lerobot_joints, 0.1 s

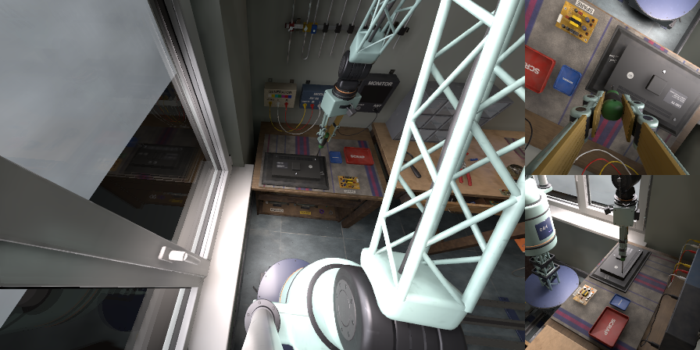R joints 3 38 116 0 27 156, 713 -36 243, 0 0 -100, -35 94 0, 31. Torso joints 211. Camera 49 217 882, 54 5 -84, 9 -100 0
{"j1.pos": 3.1, "j2.pos": 37.7, "j3.pos": 115.6, "j4.pos": 0.3, "j5.pos": 26.9, "j6.pos": 156.0, "grip.pos": 17, "t1.pos": 210.9}

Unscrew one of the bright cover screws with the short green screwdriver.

{"j1.pos": 3.2, "j2.pos": 37.8, "j3.pos": 115.6, "j4.pos": 0.2, "j5.pos": 26.8, "j6.pos": 135.6, "grip.pos": 0, "t1.pos": 210.7}
